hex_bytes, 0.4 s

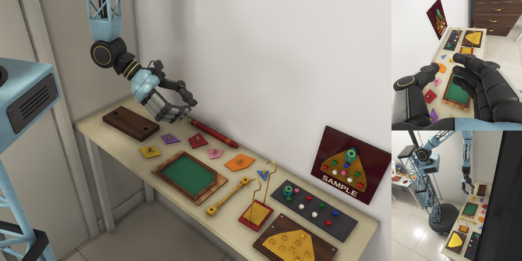R -33 585 844, 77 57 -29, -46 18 -87, 30, tips 0 -53 176, 30 0 171, 0 0 171, -30 0 171. Camera 1635, 1 61 79, 100 -1 0

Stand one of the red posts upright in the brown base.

53651D5CA96060F922D19800800800800800800800800800800800800
